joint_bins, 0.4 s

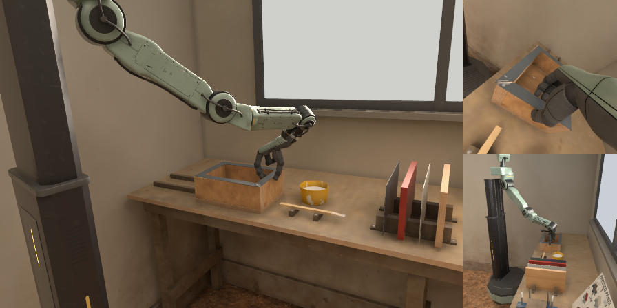R joints 18 45 38 31 -106 -120, 635 -89 117, -5 1 -100, -26 96 3, 34, tips 18 30 148, 30 83 149, 8 83 149, -14 52 67. Torso joints 784. Base. Camera -380 -963 580, 66 70 -27, 72 -69 -6

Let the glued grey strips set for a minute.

131 112 177 140 108 155 96 129 123 129 128 133 129 128 133 129 128 126 136 128 128 128 128
